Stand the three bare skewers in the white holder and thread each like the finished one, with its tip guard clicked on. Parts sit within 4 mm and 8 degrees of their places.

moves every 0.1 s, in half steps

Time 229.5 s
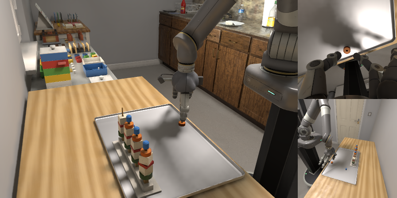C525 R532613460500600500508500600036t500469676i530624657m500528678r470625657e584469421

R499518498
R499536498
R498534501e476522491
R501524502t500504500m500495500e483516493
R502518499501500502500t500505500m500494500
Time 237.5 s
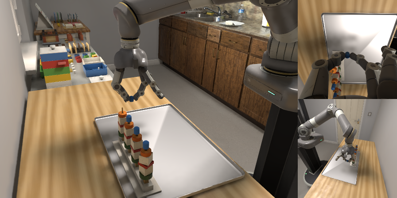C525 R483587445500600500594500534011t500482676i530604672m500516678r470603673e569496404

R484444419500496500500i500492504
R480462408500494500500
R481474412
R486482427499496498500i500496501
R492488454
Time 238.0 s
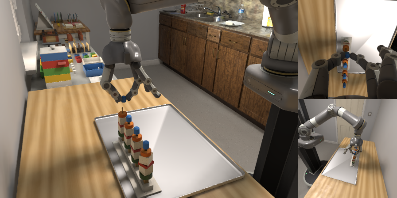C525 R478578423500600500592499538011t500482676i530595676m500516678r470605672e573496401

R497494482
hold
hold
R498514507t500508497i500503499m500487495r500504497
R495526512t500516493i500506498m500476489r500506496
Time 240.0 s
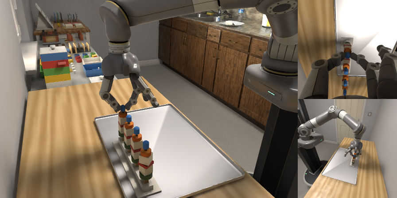C525 R477587424500600500592500538013t500481675i530596676m500518678r470604673e571500399

R500502500t500497500m500503500r500499501
Rt500495500i500508496m500504500r500506496
Ri500517491r500513491
R500484500i500520488r500511492
R500460500t500498500i500518487r500510492
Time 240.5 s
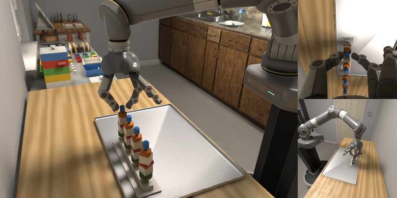C525 R477585424500600500592500538022t500476675i530613666m500522678r470614666e571499400

R511442496r500509492
R531436491t500498500i500508493m500501500r500509493
R555446481t500490500i500505496m500510500e559464486
R572466476500500500500t500489500m500511500
R579478472i500501499r500501499
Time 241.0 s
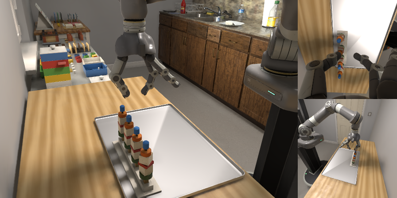C525 R491571419499600499593501538040t500468676i530625657m500531678r470624657e584490398

R581480471
R583480470
R583480470
R572484476
R555488483
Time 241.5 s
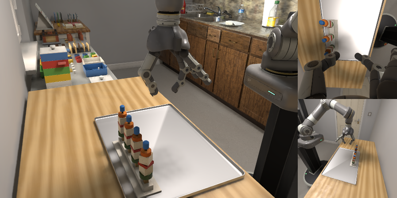C525 R512566412499600499593501538045t500465676i530624657m500533678r470625657e607482395

R532492488
R513498494
hold
hold
hold
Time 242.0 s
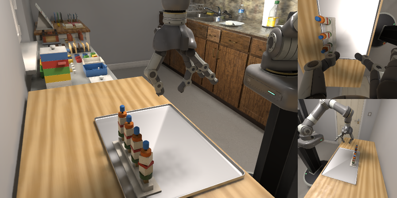C525 R515565411500600500592500538045t500465676i530624657m500533678r470625657e611481395

hold
hold
hold
hold
hold
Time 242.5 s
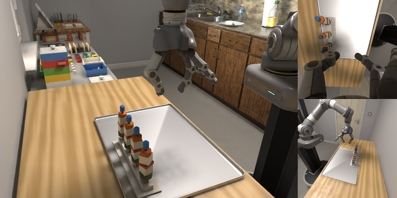C525 R515565411500600500592500538045t500465676i530624657m500533678r470625657e611481395

hold
hold
hold
hold
hold
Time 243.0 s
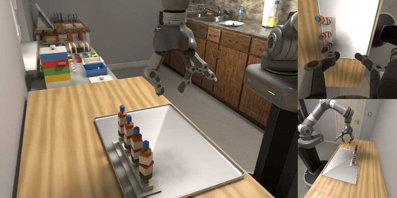C525 R515565411500600500592500538045t500465676i530624657m500533678r470625657e611481395

done
